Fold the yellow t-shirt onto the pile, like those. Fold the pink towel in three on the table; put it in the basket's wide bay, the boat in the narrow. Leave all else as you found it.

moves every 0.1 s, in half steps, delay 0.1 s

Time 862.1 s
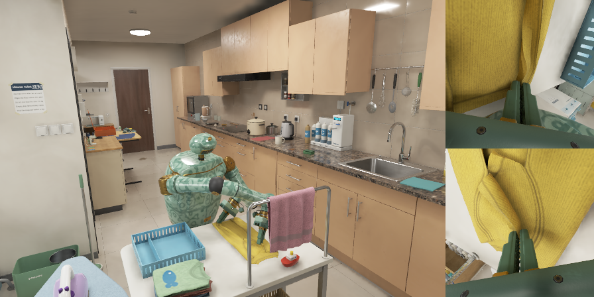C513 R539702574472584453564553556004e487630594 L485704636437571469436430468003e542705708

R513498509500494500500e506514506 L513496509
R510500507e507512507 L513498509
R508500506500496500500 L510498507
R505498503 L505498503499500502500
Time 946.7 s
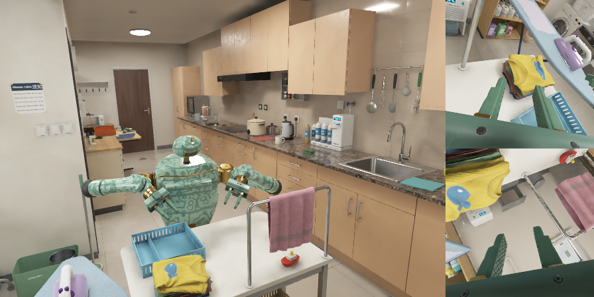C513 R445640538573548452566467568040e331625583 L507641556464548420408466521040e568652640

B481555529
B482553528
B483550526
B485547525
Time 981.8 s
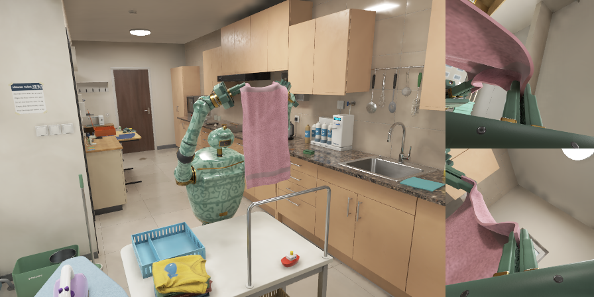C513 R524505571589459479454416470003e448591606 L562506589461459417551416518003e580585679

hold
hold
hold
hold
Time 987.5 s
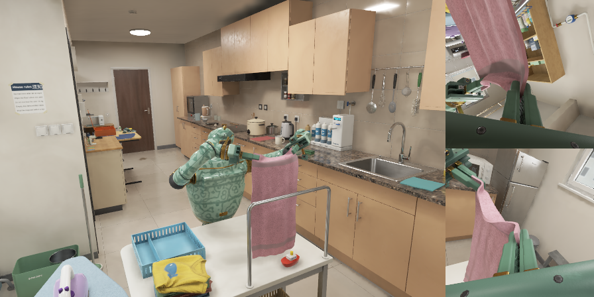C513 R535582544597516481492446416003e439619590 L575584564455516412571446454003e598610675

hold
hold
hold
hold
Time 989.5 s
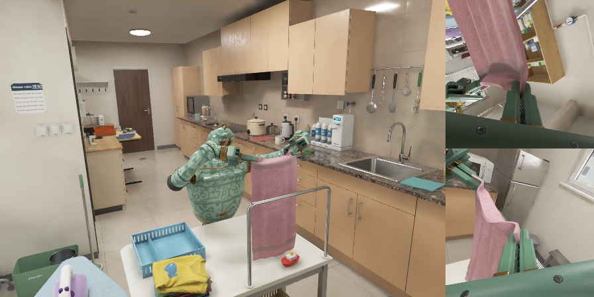C513 R534585547597517481493446416003e436621589 L574587566456517412571447454003e600611677

R483528534503498506500 L483526534507502499500
R480526539505496507500 L481526537509502500500
R477526544506496510500 L479526545510504498500
R476528546506498510500 L478528547512504499500
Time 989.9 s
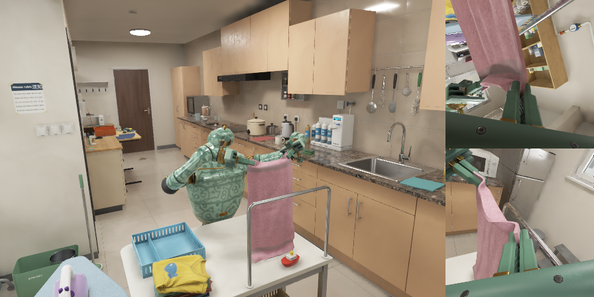C513 R530591554596522483496449414003e429625589 L571592573455522413570449451003e605612684

R475532548506498510500 L477530549512504499500e516496538
R475534548509496509500 L475532548513504500500e515494541
R475538548511494510500 L475538548515504501500
R477544549512494511500 L476544546515506501500
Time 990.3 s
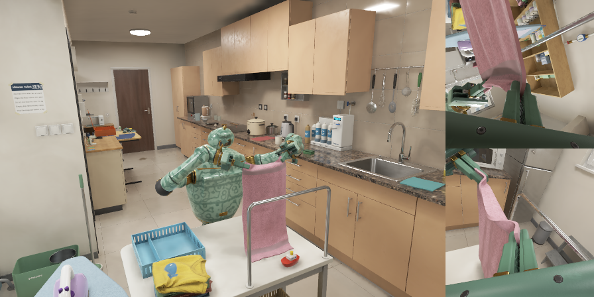C513 R526598564595529486501453412003e421627589 L566599583453529416569453445003e609611692

R478550547511494513500 L478550547517506502500
R477554544511494513500 L479554545517506502500
R476558546512494511500 L478556547517506502500
R476558546512494511500 L477558544517506502500
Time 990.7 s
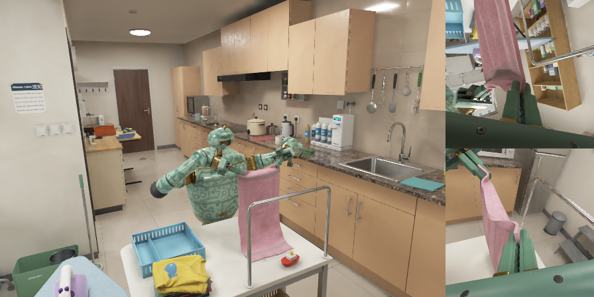C513 R521609574593537492508461408003e414631590 L561610593450537422568461438003e612613699

R475558548513494514500 L476560546519506503500e510510528
R475558548513494514500 L478560547518506505500e508506529
R474560550514494512500 L477558549516506504500e510514528
R475558548513494509500 L478558547514506503500e509518525
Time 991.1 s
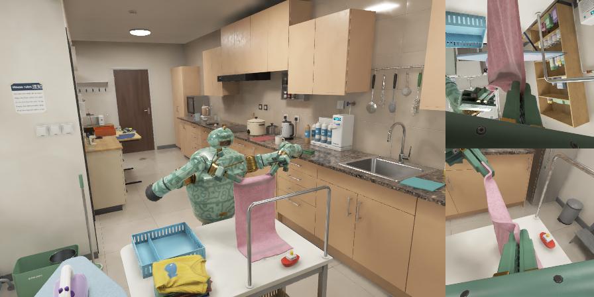C513 R516622584589545499514470406003e407635592 L556623603446545429566471431003e614616705

R475554548512494508500 L475556548514506503500
R475556548512494508500 L475558548515506506500
R476554546512494508500 L479554545513506505500
R478554547512494506500 L479554545513506505500
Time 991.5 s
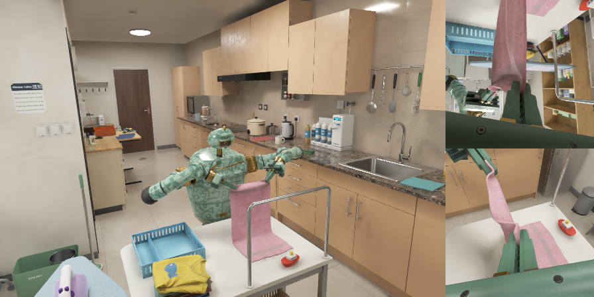C513 R511634594587549507519480404003e400641594 L551636613442550436564480426003e616620711

R479550545512494506500 L479552545513506505500
R478550543512494508500 L480552544513506505500
R478548543510494507500 L479548541512506504500
R479546541510496507500 L480548539512506504500e504510518
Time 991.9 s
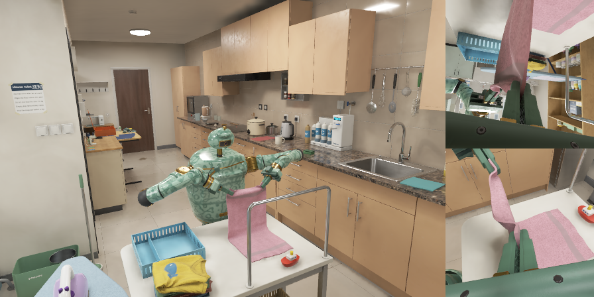C513 R507646603584553514523489403003e395645598 L547647622438553442562488422003e618624715

R480544539511496506500 L482544538509506505500
R481542537509494505500 L483540536509504505500
R483540534508494506500 L483540534510504503500
R483536532508496506500 L483538532510504503500
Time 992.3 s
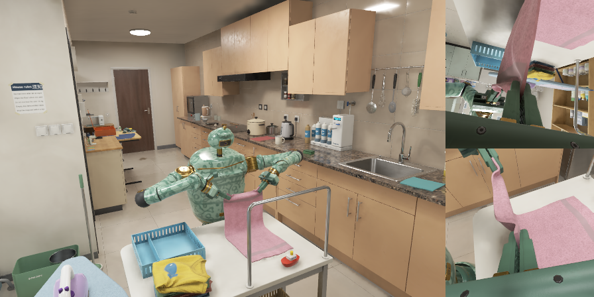C513 R503655611581554520527496404003e389648601 L543656630434554448560496420003e619627719

R484534530509496505500 L486536531510504503500
R486532527507496504500 L488532528508504502500
R488528523507498504500 L490528524508504502500
R489522521504498505500 L490524520
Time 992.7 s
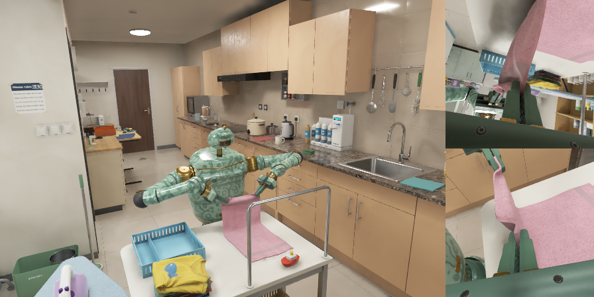C513 R500663617579556525529502404003e386649604 L540664637432556453558501418003e619630721

R493514514503498504500 L493514514504502502500
hold
hold
hold
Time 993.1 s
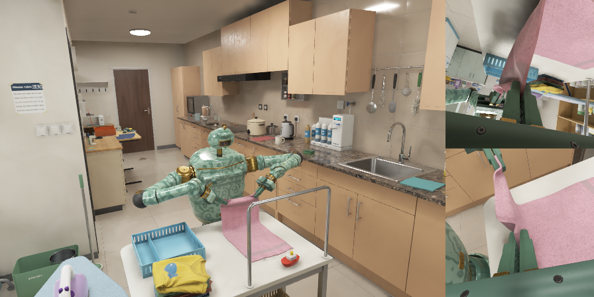C513 R499665619578556527530504405003e385650605 L539666639431556455557504418003e619632722

hold
hold
hold
R498500499 L503500499
hold
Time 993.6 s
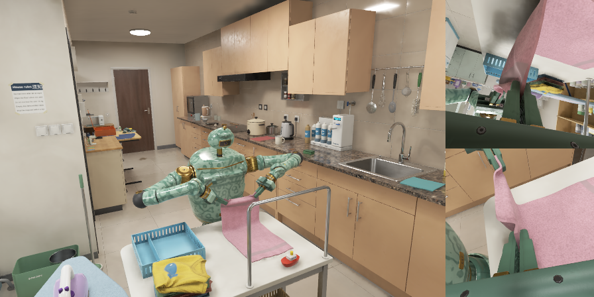C513 R499665619578556527530504405003e385650605 L539666639431557455557504418003e619632722

R500498500
R500498500 L499498502
hold
hold
hold
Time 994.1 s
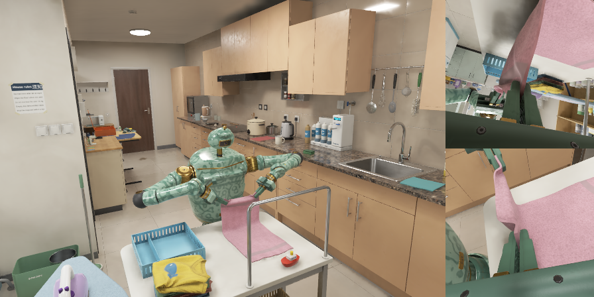C513 R499665619578556527530504405003e385650605 L539666639431556455557504418003e619632722

E500502
E500518
E500545
E500569
E500576
